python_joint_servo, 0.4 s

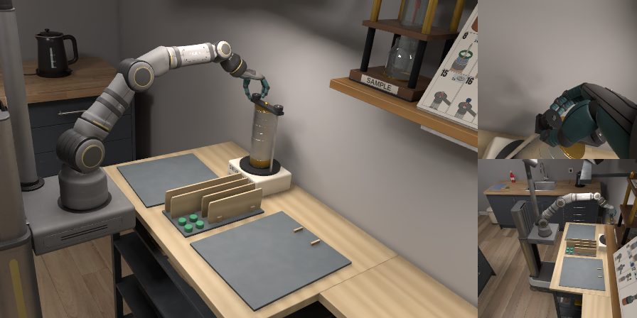R joints -17 39 -14 51 -18 46 45, 697 55 1169, 26 2 -96, 87 -44 23, 33, tips 11 14 104, 20 60 106, 5 60 106. Torso joints 580. Base. Camera -255 -1155 1663, 54 72 -44, 82 -56 8
arm.servo_j([-0.295, 0.673, -0.243, 0.894, -0.312, 0.808, 0.791])
arm.gripper.move(0.033)
arm.move_thumb(0.011, 0.014, 0.104)
arm.move_index(0.020, 0.060, 0.106)
arm.move_middle(0.005, 0.060, 0.106)
torso.move(0.580)
base.move(0.000, 0.000, 0.000)

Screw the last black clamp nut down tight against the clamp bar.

arm.servo_j([0.221, 0.738, 0.433, 0.815, 0.068, 0.790, -0.614])
arm.gripper.move(0.037)
arm.move_thumb(0.013, 0.014, 0.104)
arm.move_index(0.020, 0.065, 0.105)
arm.move_middle(0.005, 0.065, 0.105)
